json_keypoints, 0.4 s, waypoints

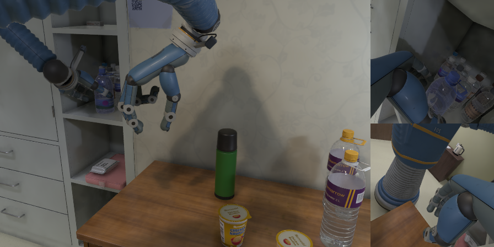R 665 -252 284, 0 0 -100, -71 70 0, 46, tips 26 39 198, 42 111 200, 11 111 200, -18 65 106. L 883 305 242, 82 -4 -57, -5 -100 0, 107, tips 26 -8 198, 37 -142 200, 7 -141 199, -22 -142 194. Camera 74 -879 583, 72 61 -33, 65 -76 1
{"right": {"points": [664.8, -252.5, 404.1, 688.1, -275.7, 284.0, 641.0, -229.1, 284.1], "thumb": [26.1, 38.8, 198.0], "index": [41.9, 110.9, 199.9], "middle": [11.2, 111.0, 199.6], "ring": [-18.3, 64.6, 106.0]}, "left": {"points": [784.5, 310.6, 310.4, 879.7, 241.8, 242.0, 886.6, 369.0, 242.3], "thumb": [26.3, -8.1, 197.8], "index": [37.2, -141.7, 199.5], "middle": [7.4, -141.3, 199.5], "ring": [-22.3, -142.5, 193.5]}}

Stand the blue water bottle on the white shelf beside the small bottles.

{"right": {"points": [664.6, -252.7, 403.9, 688.1, -275.9, 283.8, 640.9, -229.3, 283.9], "thumb": [26.4, 38.9, 198.1], "index": [41.7, 111.1, 199.9], "middle": [11.2, 111.7, 199.3], "ring": [-18.3, 64.6, 105.6]}, "left": {"points": [697.3, 314.8, 348.3, 792.3, 245.8, 279.7, 799.2, 373.5, 280.1], "thumb": [26.3, -8.1, 197.7], "index": [37.1, -142.0, 199.5], "middle": [7.4, -141.5, 199.5], "ring": [-22.2, -142.6, 193.5]}}
